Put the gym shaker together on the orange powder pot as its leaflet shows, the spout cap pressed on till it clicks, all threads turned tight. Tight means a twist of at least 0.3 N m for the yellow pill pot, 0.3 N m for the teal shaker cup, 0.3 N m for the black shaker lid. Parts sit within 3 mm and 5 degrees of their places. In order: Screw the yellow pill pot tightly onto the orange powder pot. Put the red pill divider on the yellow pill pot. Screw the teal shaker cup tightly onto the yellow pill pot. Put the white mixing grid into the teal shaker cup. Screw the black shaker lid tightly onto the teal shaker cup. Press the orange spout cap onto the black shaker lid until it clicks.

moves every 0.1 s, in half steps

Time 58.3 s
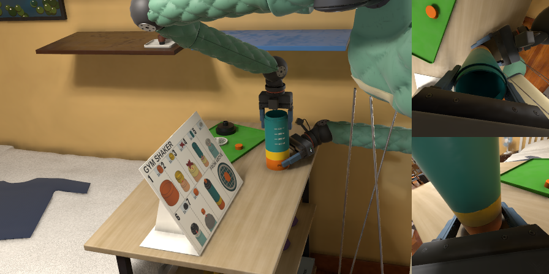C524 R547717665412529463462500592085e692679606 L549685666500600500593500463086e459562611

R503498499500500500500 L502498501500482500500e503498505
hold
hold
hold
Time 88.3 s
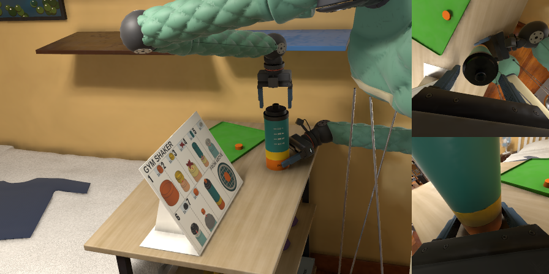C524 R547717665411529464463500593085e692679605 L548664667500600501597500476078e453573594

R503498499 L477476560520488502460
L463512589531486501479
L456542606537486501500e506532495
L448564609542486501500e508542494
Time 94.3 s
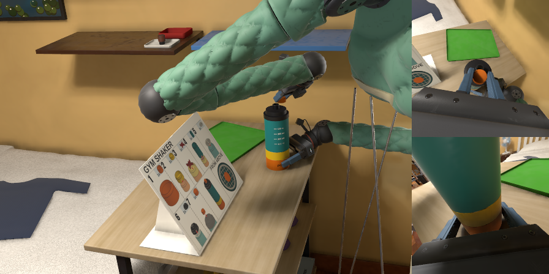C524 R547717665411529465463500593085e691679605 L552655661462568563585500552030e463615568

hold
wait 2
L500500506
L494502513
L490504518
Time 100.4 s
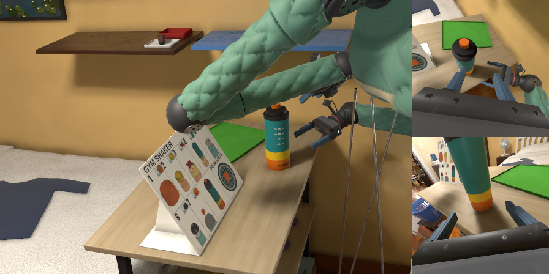C524 R574705676411529465463500593110e713676608 L575654653461568562585500553060e478630582

hold
hold
hold
hold
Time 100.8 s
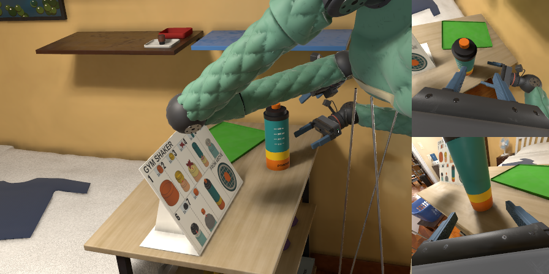C524 R574705676411529465463500593110e713676608 L575654653461568562585500553060e478630582

done
